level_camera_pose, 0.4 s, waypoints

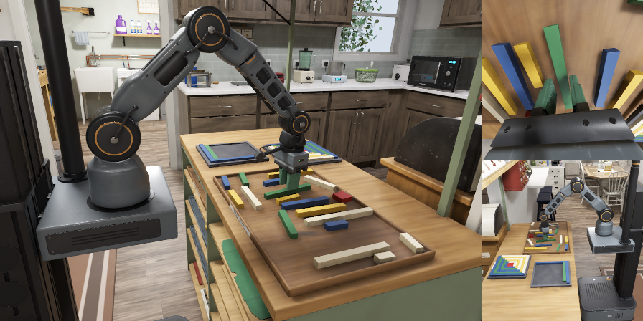R 151 388 860, -1 100 0, -47 0 88, 26. Base. Camera 435, 1 35 94, 100 -2 0
R538597465499600500453500588026 B500500500

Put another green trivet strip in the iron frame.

R538601465
